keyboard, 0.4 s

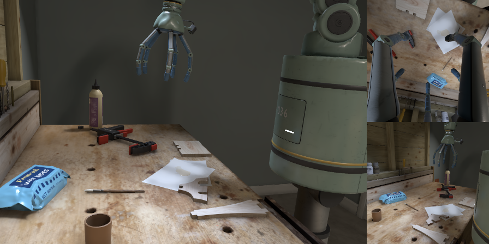R -66 75 1006, -10 99 -1, -38 -5 -92, 149, tips 0 -83 192, 75 -24 192, 47 64 192, -47 64 192, -75 -24 192. Camera 387, 1 22 97, 100 -6 0

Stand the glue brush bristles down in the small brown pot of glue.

> a20 f40 s52 k7 e37 j5 x29 thumb 0 12 0 index -14 4 0 middle -9 -11 0 ring 9 -11 0 little 14 4 0
